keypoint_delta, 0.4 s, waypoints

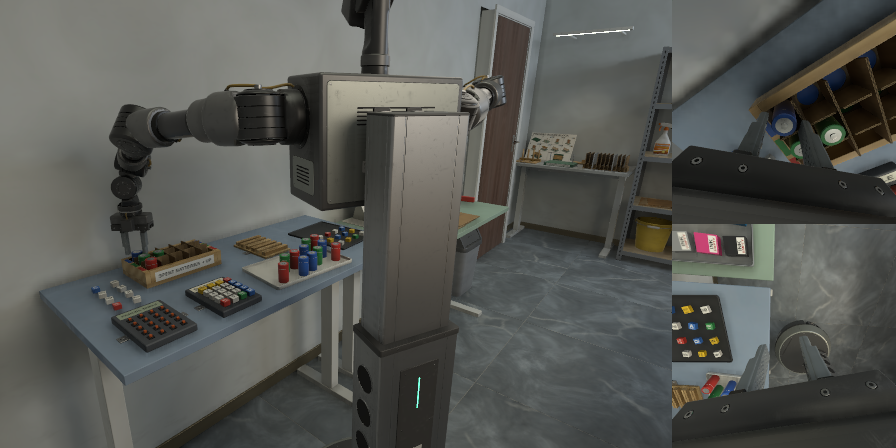R 282 325 1455, -1 100 0, 91 0 -41, 42. L -628 464 1204, 0 100 0, 100 0 8, 42. Base. Camera 545, 0 30 96, 100 -1 0

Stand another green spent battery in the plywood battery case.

R500500500 L504475500499501500499501500 B500500500
